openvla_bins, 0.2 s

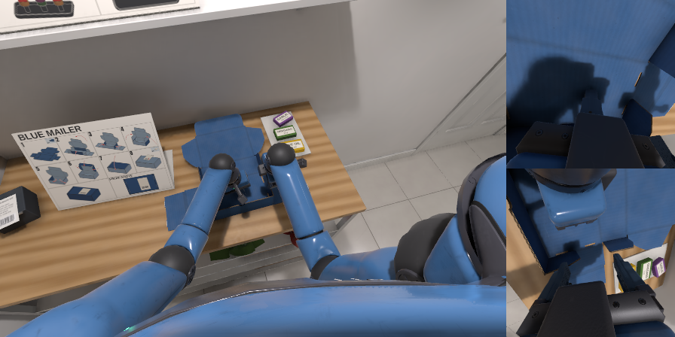R 54 19 886, -9 23 97, -26 -94 20, 83. L -41 91 938, 23 45 86, 93 -35 -7, 0. Base. Camera 861, 0 -52 -85

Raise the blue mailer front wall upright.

127 128 129 128 128 128 221 125 119 112 128 126 128 109 128 128 128
